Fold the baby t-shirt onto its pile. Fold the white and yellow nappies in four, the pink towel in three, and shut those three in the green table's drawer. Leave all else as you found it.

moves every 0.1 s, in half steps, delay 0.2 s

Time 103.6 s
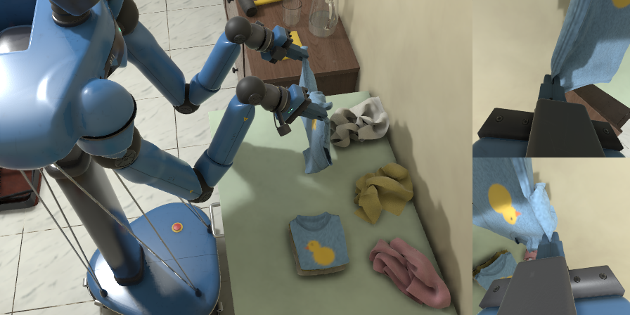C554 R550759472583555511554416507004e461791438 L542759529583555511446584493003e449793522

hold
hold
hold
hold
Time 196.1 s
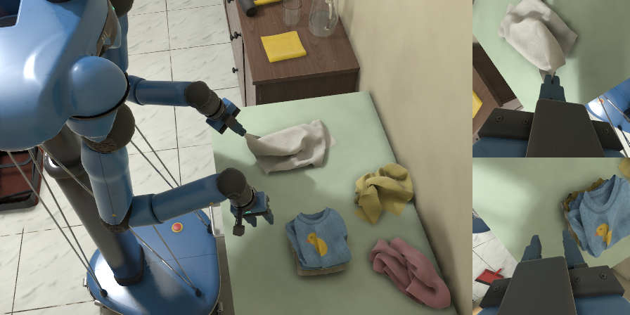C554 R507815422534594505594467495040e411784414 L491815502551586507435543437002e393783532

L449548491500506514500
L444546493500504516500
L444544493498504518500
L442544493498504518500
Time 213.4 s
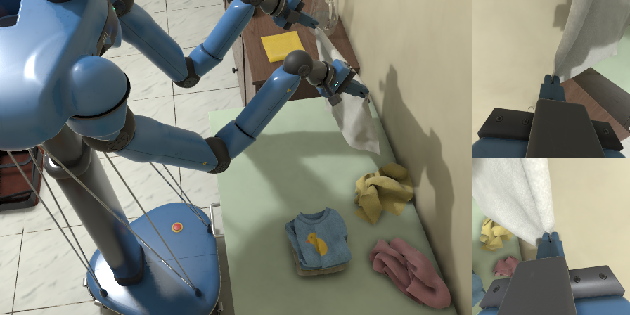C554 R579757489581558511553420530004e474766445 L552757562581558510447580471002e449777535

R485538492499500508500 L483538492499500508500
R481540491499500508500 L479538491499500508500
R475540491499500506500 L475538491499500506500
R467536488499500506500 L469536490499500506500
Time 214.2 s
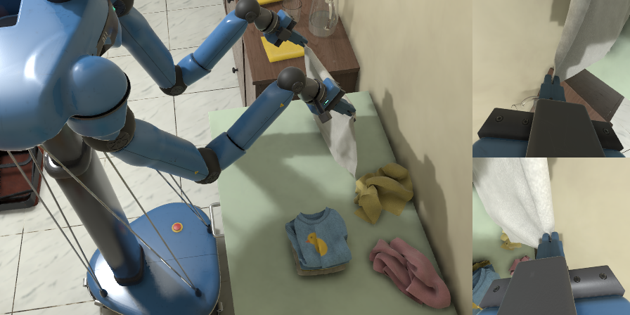C554 R571773485575565510560426531004e467772441 L543773558575565510440574470002e438782531

R462538485499500508500 L462538485499500510500
R462540485499500508500 L462540485499500510500
R462540485499500510500 L461540487499500510500
R459540487499500510500 L459540487499500510500
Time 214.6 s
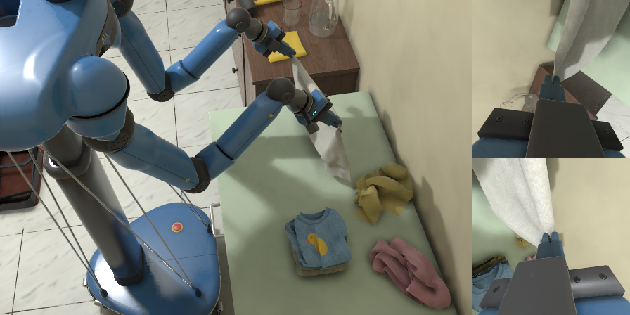C554 R562781482572569510563429531004e460777437 L534781555572569510436570469002e429784527

R457540486499500510500 L458540484499500510500
R458540484496500512500 L458540482499500510500
R460540483496500512500 L460540485496500512500
R460540485499500510500 L460540485496500512500
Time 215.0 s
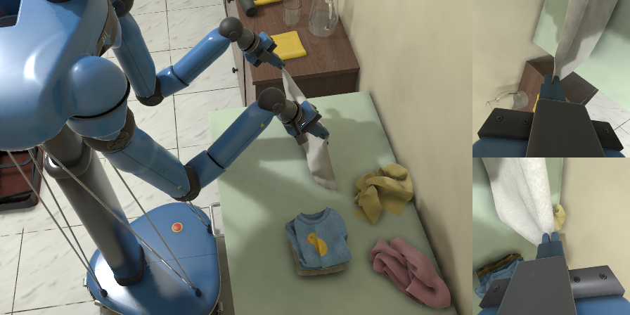C554 R553790479567574509568434532004e453780433 L525791552566574509431565469002e420785524

R460542485498500512500 L460542485498500512500
R460542485498500512500 L460542485498500512500
R458542484498500512500 L458540484498500512500
R458542484498500512495 L458540484498500512500
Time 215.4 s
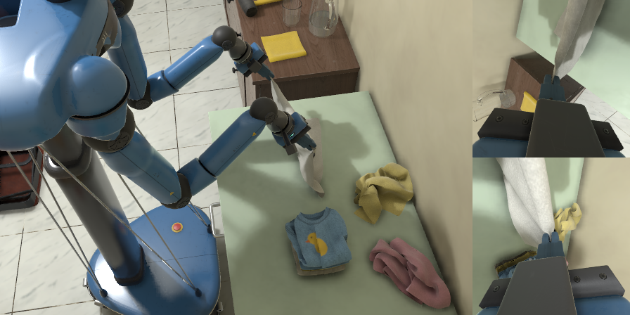C554 R544800475560579508574441533004e447782429 L516800548560580508426559468002e412786521

R460542485498500514500 L458542484498500512500
R460542485498500514500 L460544485498500514500
R458542482498500514500 L460544485498500514500
R458542482498500514500 L458544484498500514500
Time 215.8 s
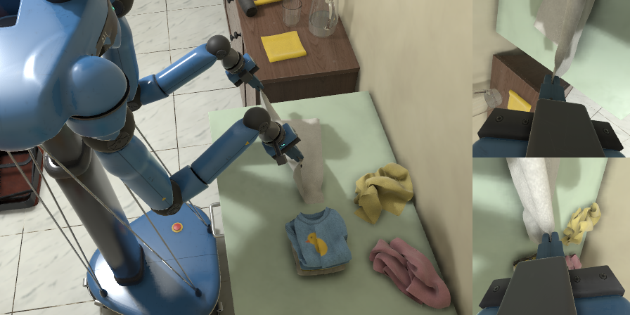C554 R535809472553585507579448533004e441784425 L507809545553585507421552467002e404785519

R456544484498500514500 L456542484498500516500
R456542484498500516500 L456540482498500516500
R456542482498500516500 L454542482498500516500
R454544482498500516500 L454544484498500516500
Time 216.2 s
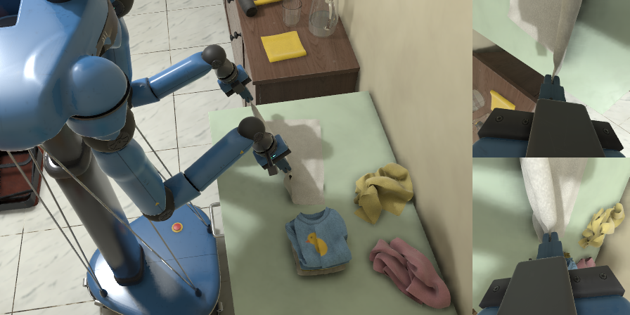C554 R524820468542591506584459534002e435785420 L497820541542591505415541466002e396784517

R452544482498500518500 L452542482498500518500
R450542481498500518500 L450542481498500518500
R450540481498500518500 L448542481498500518500
R448540481497500520500 L450540481498500518500
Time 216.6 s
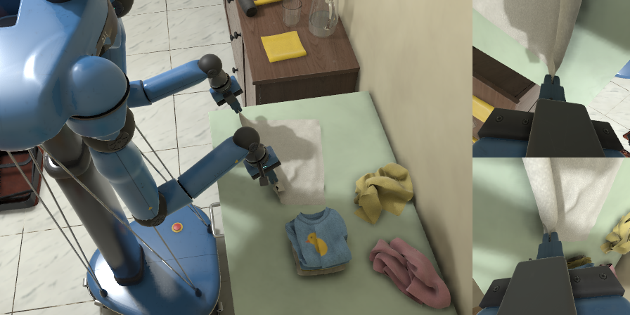C554 R514829464530595505589470535002e430785417 L486829537530595504411530466002e391782517

R452538482495500520500 L452536482497500520500
R454534482495500520500 L454534484497500520500
R460528485498500518500 L460528485498500518500
R477516491 L475516491
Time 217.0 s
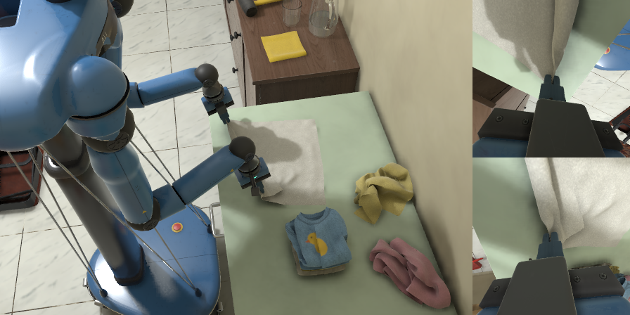C554 R503838460517599502592484535002e426786414 L475838533516599503408516465002e387781517

R492504497499500504500 L492504497499500504500
hold
R500500500
L500500500
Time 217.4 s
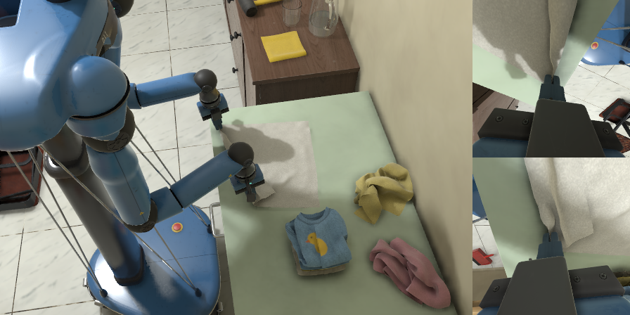C554 R498841458510599502593490535002e426785414 L471841531510599502407510465002e386781517

hold
R498500498500500500510
R496500498500500500506
R494502497500500502510
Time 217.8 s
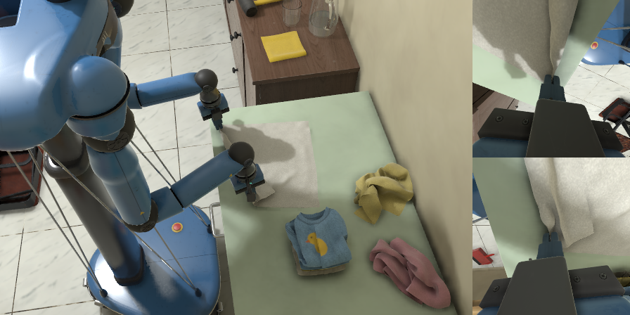C554 R498841458510599502593490535002e426786414 L471841532510600502407510465002e386781517

R494502497499500504500
R494500497499500504506
R494500499499500504500
R494494499499500504518
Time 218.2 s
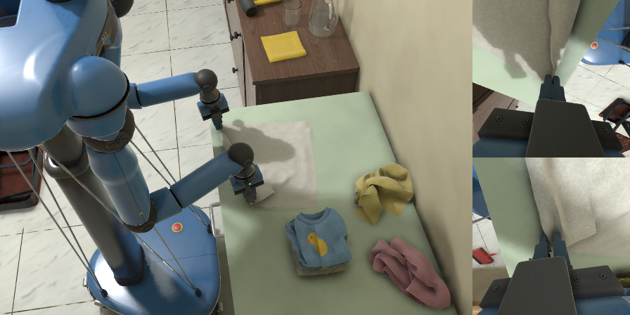C554 R497841458509600501593491535011e425785414 L471841531510599502407510465002e386781517

R496482499499498504500
R498474500499496504505
R498472500499496504500
R508478503498492504503
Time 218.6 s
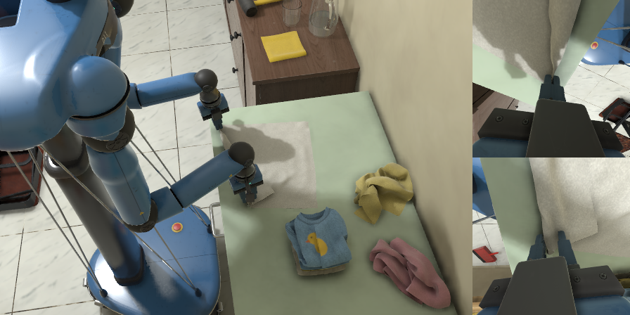C554 R496840458506600501593494536025e426786414 L471841531510599502407510465002e386781517

R523490509498488504500
R542498518499484504500
R559500526499482504500
R565500529499480504503
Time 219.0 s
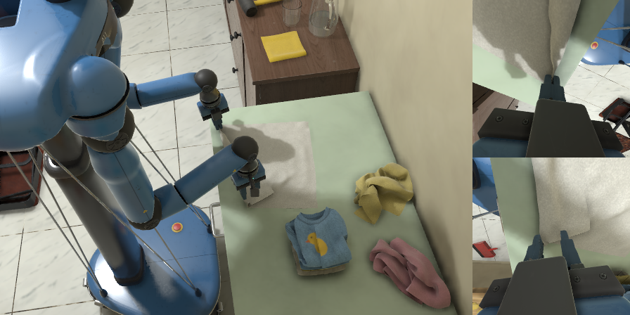C554 R499835459502600500590498543033e432785418 L471841531510599502407510465002e386781517

R561498528500478502500
R544498520500482500500
R519498509500492500500
R502498500500498500500
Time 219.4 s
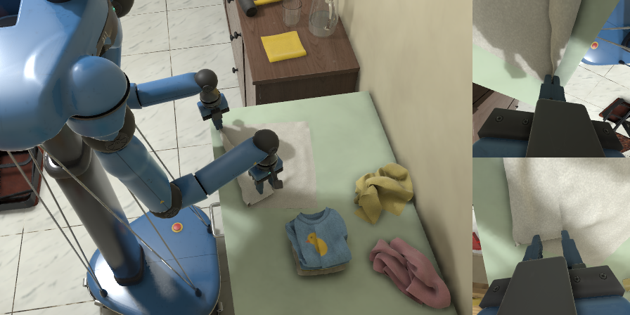C554 R512835464500600500584500555036e443784424 L471841532510599502407510465002e386781517

R498498500
hold
hold
hold
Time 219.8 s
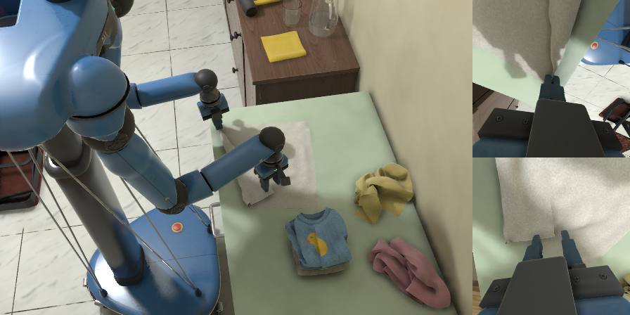C554 R514835465500600500581500558036e445783425 L471841531510599502407510465002e386781517

R500502502
hold
hold
hold
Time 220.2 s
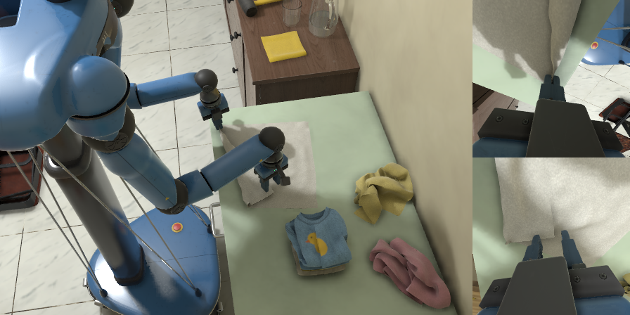C554 R514835465500600500581500558036e445783425 L471841532510599502407510465002e386781517

R498510500500502500500
R496520499500506500500
R496524498500508500500
R496522498500506500500
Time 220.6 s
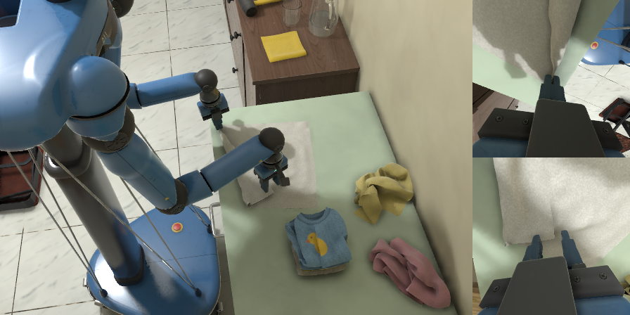C554 R514838465500600500583500556036e445783425 L471841532510599502407510465002e386781517

hold
hold
R500500500
hold
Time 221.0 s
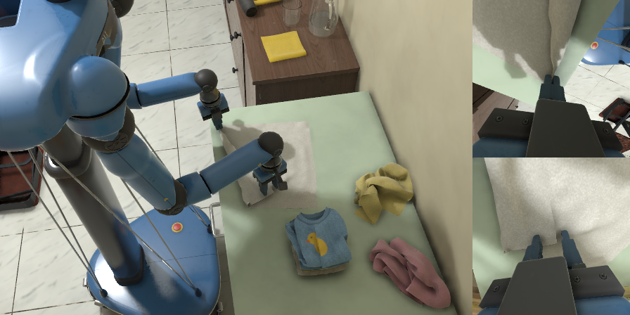C554 R513841465500600500584500554036e444783425 L471841532510599502407510465002e386781517

hold
R500506500
R498512500
R498510502
R500506502
R500504500500502500497
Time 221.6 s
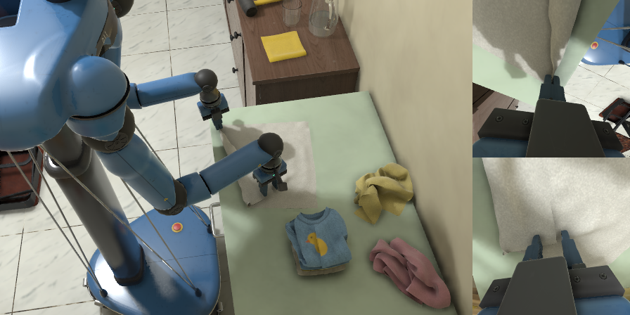C554 R513842465500600500584500554036e444783425 L471841532510599502407510465002e386781517

hold
R500502500500500500500
R500500500500500500496
hold
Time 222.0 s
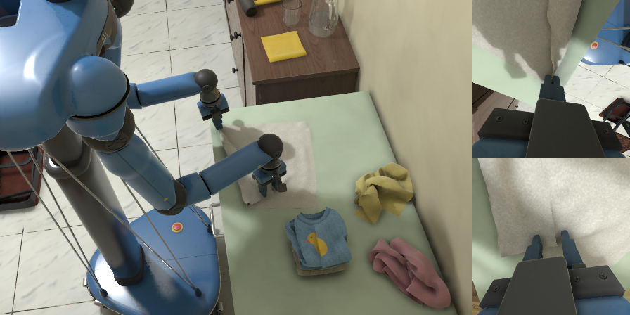C554 R513843465500600500584500554036e444783425 L471841532510599502407510465002e386781517

R498500498
hold
R498500500500500500495
R498498500
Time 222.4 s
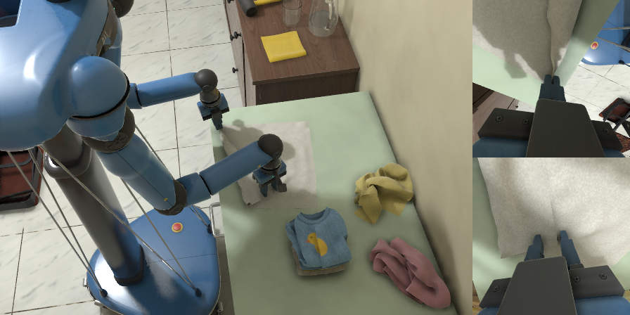C554 R513843465500600500584500553032e444783425 L471841532510599502407510465002e386781517

R496498498500500500492
R494500497
R494500497500500500492
R495500495
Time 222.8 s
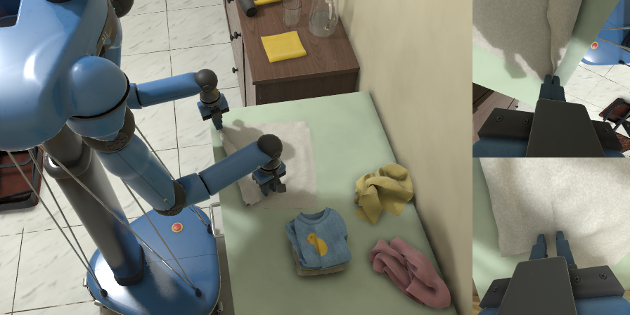C554 R512843465500600500585500553019e443784424 L471841532510599502407510465002e386781517

R493500495500500500496
R493500495
R494500497500498500495
R494500497
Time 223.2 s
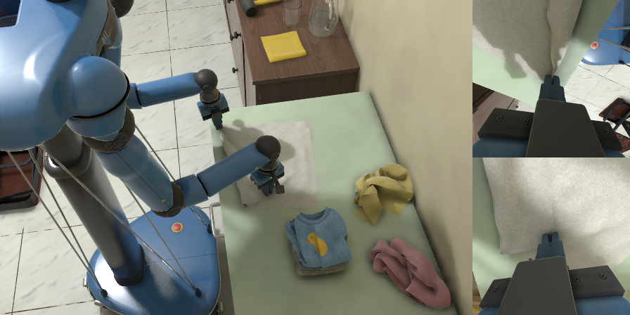C554 R511843464500600500585500553004e442784424 L471841532510599502407510465002e386781517

R496498498500500500500
R498498498
hold
hold
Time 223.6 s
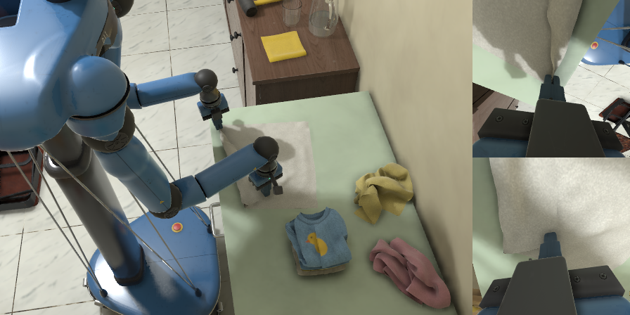C554 R510843463500600500584500554000e441784423 L471841532510599502407510465002e386781517

R500500500
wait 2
R500492500
R498486500500502500516
R496490499500504500500
R494496497500506500531
